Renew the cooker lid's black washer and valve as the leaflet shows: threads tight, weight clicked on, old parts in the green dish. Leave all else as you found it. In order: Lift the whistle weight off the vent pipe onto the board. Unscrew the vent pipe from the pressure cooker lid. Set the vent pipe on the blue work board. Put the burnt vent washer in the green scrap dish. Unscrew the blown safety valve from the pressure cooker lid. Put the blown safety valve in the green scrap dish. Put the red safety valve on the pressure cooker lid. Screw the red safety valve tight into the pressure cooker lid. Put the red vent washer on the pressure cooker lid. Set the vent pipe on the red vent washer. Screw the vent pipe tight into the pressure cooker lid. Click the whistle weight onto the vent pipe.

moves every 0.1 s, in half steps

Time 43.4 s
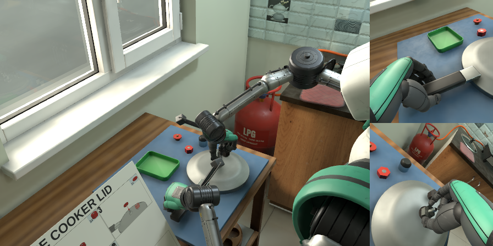C534 R521685474499600501554500584014t516526625i516567625m506544574r490541566l479539560e583614482 L496695432520591536583504444026t516475624i520434625m504434625r488434622l472435609e526681322

R502500499499470498500t501521494i502480494l501500497
R503500501497420499500i502482495m500500497r500500497l501500497
R503500501497392499500m500500497r500500497l501500497e555466543
R504500500500384500500m500500497r500500497
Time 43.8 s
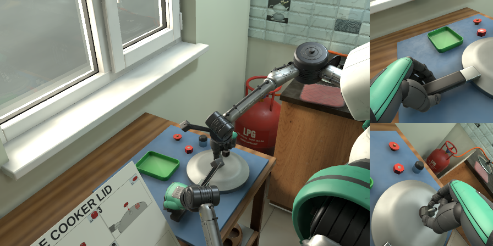C534 R521685474500600500513500599010t516528624i515564625m506544570r490541563l479539556e589610487 L496695432520591536583504444026t516475624i520434625m504434625r488434622l472435609e526681322

R504500498500384500500m500500497r500500497l500500498e576472547
R504500498499384498500m500500497r500500497l500500498
R504500500499384498500e591488546
R504502500498384501500m500500497r500501497l500501498
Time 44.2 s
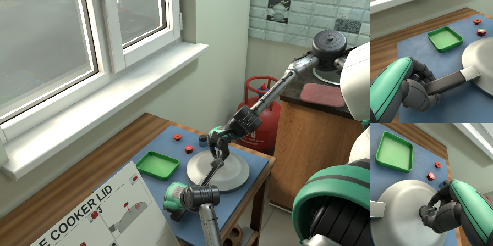C534 R521685474500600500436500577010t517529624i515564625m507544566r490540559l479539553e605606496 L496695432520591536583504444026t516475624i520434625m504434625r488434622l472435609e526681322

R504502500498390501500e584502534
R504502500497396499500e563490516
R504502500499406498500t499518494i503482494m500501498r499501499l500501499
R504502500498420501500
